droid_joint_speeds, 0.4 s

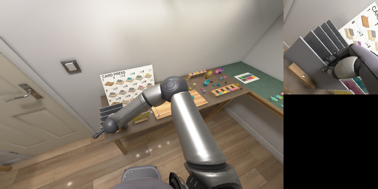R joints 107 0 59 111 54 63 -68, 398 144 926, 0 0 -100, 97 26 0, 0, tips 13 35 104, 21 45 105, 8 44 105, -8 34 49. Torso joints 825. Base. Head -5 49. Camera 129 -7 1495, 66 -6 -75, -9 -100 0

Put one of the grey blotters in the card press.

[0.36, 0.16, 0.29, 0.11, 0.47, 0.06, -0.29, 1.00, 0.000, 0.000, 0.000, 0.000, 0.000, 0.000, 0.000, 0.000, 0.000, 0.000, 0.003, -0.001, 0.000, 0.000, 0.000, 0.000, 0.00, 0.00]
